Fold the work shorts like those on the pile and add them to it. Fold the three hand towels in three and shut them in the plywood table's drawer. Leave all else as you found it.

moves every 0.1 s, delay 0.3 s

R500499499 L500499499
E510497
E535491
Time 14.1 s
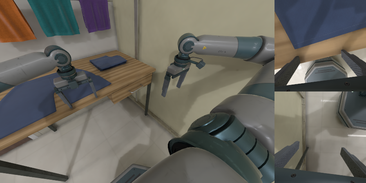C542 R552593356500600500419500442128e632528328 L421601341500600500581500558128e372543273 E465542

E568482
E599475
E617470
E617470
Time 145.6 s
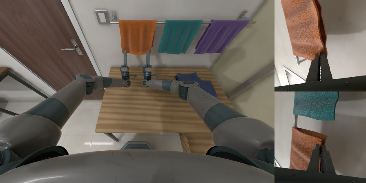C554 R522603429501433574501574567006e573604327 L475603429500433574500574567003e426596331 E500554

hold
hold
hold
hold
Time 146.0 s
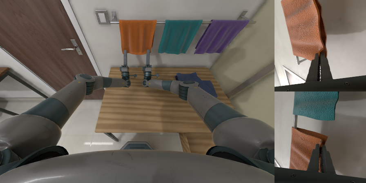C554 R522603430501433574501574567006e573604327 L475603429500433574500574567003e426596331 E500554

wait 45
L500498498
hold
L501498498
hold
hold
R501500495499500500500e501498501 L500500495499500500500
R501501491498500500500 L499502492498500500500
R501502487497500500500 L499503489497500500500
R500503486497500500500 L499503488497500500500
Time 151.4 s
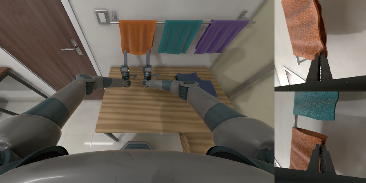C554 R522603429501433574501574567006e573604327 L475603429500433574500574567003e426596331 E500554

R500504486497500500500 L500503488497500500500
R501503487497500500500 L499503488497500500500
R500502483493500500500 L499503484493500500500
R500501478489500500500 L499502479489500500500
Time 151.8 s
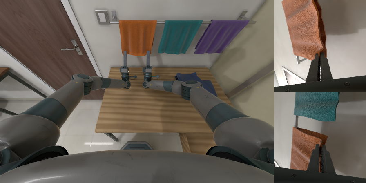C554 R522604426501435576501576565006e577604327 L475604426500435576501576565003e423596331 E500554

R500501474485500500500 L500501474485500500500
R500501472484500500500e531494494 L500501472484500500500e470486498
R500501472484500500500 L500500472484500500500
R500501473484500500500 L499501474484500501500
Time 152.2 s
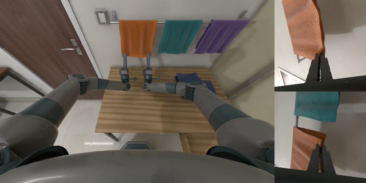C554 R522605421501442581501581558006e584604325 L475605421500442581501581558003e416594330 E500554

R500500476482500501500 L499501476482500501500
R500499477480500501500 L499499478480501500500
R500498479479500501500e519487499 L500498479479501500500e479481499
R500499478478499500500 L500498478478500500500e482480500
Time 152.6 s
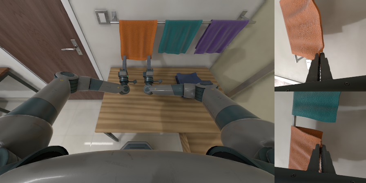C554 R522606413501457590501590543006e595602323 L475606413500457590500590543003e405589329 E500554

R500499479478499500500 L501499478478500500500e485479501
R500500478477500500500 L501499478477500500500
R499499478477500500500 L500499478477500500500
R499499477477500500500 L500499477477500500500
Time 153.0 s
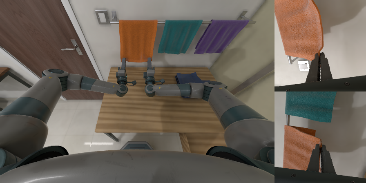C554 R523606404501483599500599517006e603598322 L474606405500483599500599517003e397583328 E500554

R499499476477500501500 L499499476477500500500
R500499476478500501500 L500499476477500500500e494478503
R500500476478500500500 L500500476478500500500e496476504
R500501476479500500500 L500500476479500500500e497479503
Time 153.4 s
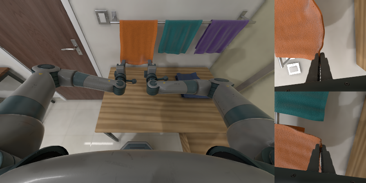C554 R522606397501511599500599489006e606593323 L475606397500511599500599489003e392577328 E500554

R499501476480500500490 L500501476480500501500e497481503
R499501476480500500500 L499501476480500501500
R500501476480500500500 L499501476480500500500
R500500476479501500500 L500501476479500500500
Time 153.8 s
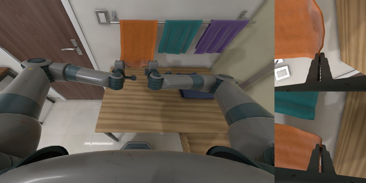C554 R522606389501537593500593463006e606588325 L474606389501537593500593463003e390569329 E500555

R500501475479501500500e494487508 L500501475479500500500
R499500474479500500500e495486508 L500500475479500500500
R500500474480500500500e498481508 L500500474480500500500
R500500474480500501500e499476508 L500499474480500500500
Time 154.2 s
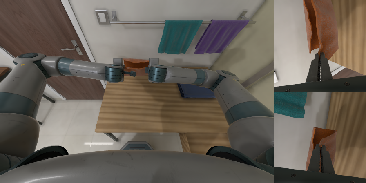C554 R522607381501558581500581442004e605584327 L474607381501558581500581442003e389563330 E500554

R500500474479500500500e501470509 L500500474480500501500
R500499473479500500500e502466509 L500500472479500501500
R500501465478500500500e504467507 L500502464478500500500
R500504455477500501500e504464505 L499504456477500500500
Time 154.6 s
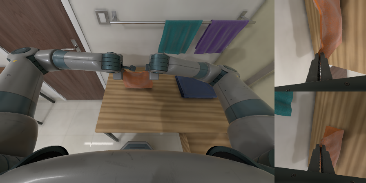C554 R522608372501576565499565424004e603578330 L474608373501576565500565424003e389558330 E500554

R500506448476500501500e507465503 L499505449477500500500
R500506446476500500500e505465503 L500506446477500500500
R500506445476500500500e503466502 L500506445477500500500
R500508447477500500500e502477501 L500508448478500501500
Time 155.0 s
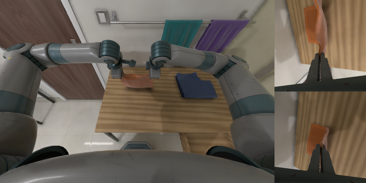C554 R522608361500590544499544410004e604567333 L474608361501590543500543410003e389555331 E500554

R500520454482500501500 L499520455483500501500
R499534463 L500533464
R500544470495500500500 L500543470495500500500
R499547472497500500500 L500546472497500500500
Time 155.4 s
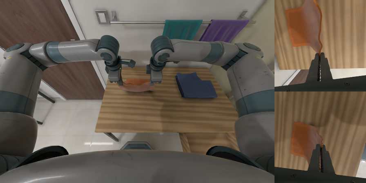C554 R522610343501598519499519402004e605555334 L474610343501598518499518402003e390555331 E500554

R499547472 L499547472
R500544473498500500500 L499544474498500500500
R500530481 L500531481
R500515490
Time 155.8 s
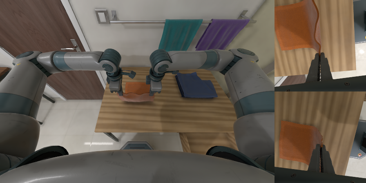C554 R522621333500600509499509400004e606562333 L474621333500600509499509400003e390564330 E500554

hold
R500500498499500500500
R500499499
hold
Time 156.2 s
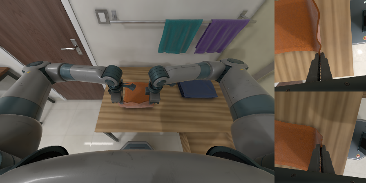C554 R522635325500600508499508400004e605572331 L474635325500600507499507400003e390573328 E500554

hold
hold
hold
hold
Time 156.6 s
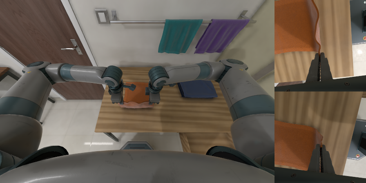C554 R522635325500600507499507400004e605572331 L474635325500600507499507400003e390573328 E500554

hold
R500508490499500500500 L500508490499500500500
R501516480498500500500 L501516481498500500500
R501523473497500500500 L501523473497500500500
R501523472497500500500 L502524472497500500500
R501524473497500500500 L501524472
R500523475497500500500 L501523475498500500500
